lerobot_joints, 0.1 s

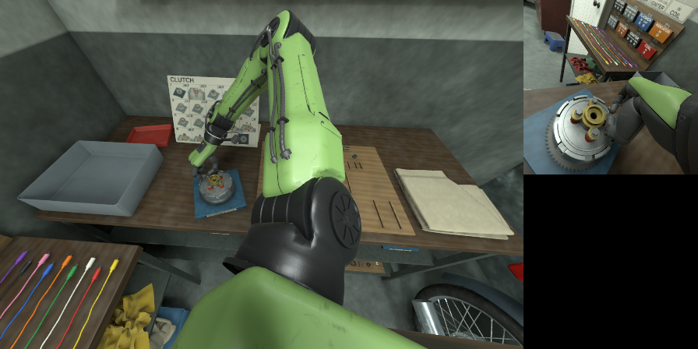R joints -47 117 97 36 74, 427 -348 93, -5 11 -99, 51 86 7, 0, tips 18 35 106, 19 56 108, 7 45 63, -10 43 56. Torso joints 712. Base. Head -66 52. Camera 80 -69 611, 25 -56 -79, -91 -41 0
{"j1.pos": -47.3, "j2.pos": 117.2, "j3.pos": 97.2, "j4.pos": 35.6, "j5.pos": 74.1, "grip.pos": 0, "thumb_x.pos": 17.7, "thumb_y.pos": 35.2, "thumb_z.pos": 105.7, "index_x.pos": 18.5, "index_y.pos": 56.1, "index_z.pos": 108.1, "middle_x.pos": 6.6, "middle_y.pos": 44.7, "middle_z.pos": 62.9, "ring_x.pos": -9.9, "ring_y.pos": 42.5, "ring_z.pos": 56.2, "t1.pos": 712.5, "forward.pos": 0.0, "left.pos": 0.0, "turn_left.pos": 0.0, "pan.pos": -66.0, "tilt.pos": 52.1}

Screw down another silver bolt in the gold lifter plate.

{"j1.pos": -47.3, "j2.pos": 117.1, "j3.pos": 97.2, "j4.pos": 35.7, "j5.pos": 73.9, "grip.pos": 7, "thumb_x.pos": 17.7, "thumb_y.pos": 31.5, "thumb_z.pos": 106.8, "index_x.pos": 17.5, "index_y.pos": 60.7, "index_z.pos": 108.1, "middle_x.pos": 6.5, "middle_y.pos": 44.2, "middle_z.pos": 63.6, "ring_x.pos": -9.9, "ring_y.pos": 42.0, "ring_z.pos": 57.2, "t1.pos": 712.4, "forward.pos": 0.0, "left.pos": 0.0, "turn_left.pos": 0.0, "pan.pos": -66.0, "tilt.pos": 52.1}
